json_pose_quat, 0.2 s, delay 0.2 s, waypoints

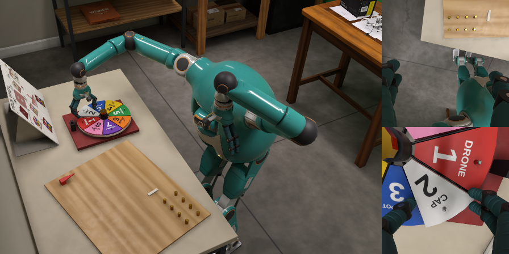R 473 -511 65, 2 2 -100, 100 6 2, 77, tips 0 -52 145, 12 41 147, -12 43 147. L 330 291 411, 0 0 -100, 0 -100 0, 126, tips 0 75 145, 12 -74 147, -12 -74 147. Base. Camera 1095 1066 1426, -47 -58 -67, -79 61 3
{"right": {"position": [0.473, -0.511, 0.065], "rotation": [0.002, 0.686, 0.727, 0.015], "gripper": 0.077, "thumb": [0.000, -0.052, 0.145], "index": [0.012, 0.041, 0.147], "middle": [-0.012, 0.043, 0.147]}, "left": {"position": [0.330, 0.291, 0.411], "rotation": [0.001, 1.000, 0.000, -0.001], "gripper": 0.126, "thumb": [0.000, 0.075, 0.145], "index": [0.012, -0.074, 0.147], "middle": [-0.012, -0.074, 0.147]}, "base": [0.000, 0.000, 0.000]}

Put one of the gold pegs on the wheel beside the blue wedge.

{"right": {"gripper": 0.091, "thumb": [0.000, -0.054, 0.145], "index": [0.012, 0.053, 0.147], "middle": [-0.012, 0.053, 0.147]}, "left": {"rotation": [0.001, 1.000, 0.001, 0.000]}}
